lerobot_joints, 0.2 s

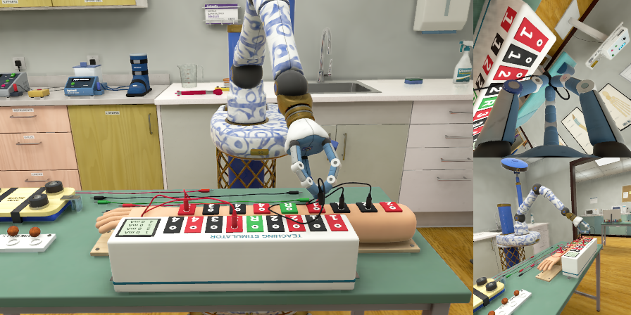R joints -11 38 0 100 1 -8 -1, 715 126 999, 74 14 -66, 65 12 75, 7, tips 0 -15 146, 9 1 143, -10 2 143. Torso joints 581. Base. Camera 1356 -24 1297, -94 -1 -34, -1 100 -2
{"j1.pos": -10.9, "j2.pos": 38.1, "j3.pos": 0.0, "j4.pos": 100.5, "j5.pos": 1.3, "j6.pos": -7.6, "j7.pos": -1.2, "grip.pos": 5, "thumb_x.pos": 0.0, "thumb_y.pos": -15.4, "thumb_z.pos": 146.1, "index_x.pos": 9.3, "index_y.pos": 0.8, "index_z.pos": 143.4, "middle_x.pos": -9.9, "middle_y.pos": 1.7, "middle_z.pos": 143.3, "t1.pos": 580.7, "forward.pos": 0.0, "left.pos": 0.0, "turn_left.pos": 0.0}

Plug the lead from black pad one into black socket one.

{"j1.pos": -10.8, "j2.pos": 39.5, "j3.pos": 0.2, "j4.pos": 100.9, "j5.pos": 1.3, "j6.pos": -9.8, "j7.pos": -1.1, "grip.pos": 0, "thumb_x.pos": 0.0, "thumb_y.pos": -15.3, "thumb_z.pos": 146.0, "index_x.pos": -2.5, "index_y.pos": 0.7, "index_z.pos": 137.5, "middle_x.pos": 1.7, "middle_y.pos": 0.4, "middle_z.pos": 137.3, "t1.pos": 580.7, "forward.pos": 0.0, "left.pos": 0.0, "turn_left.pos": 0.0}
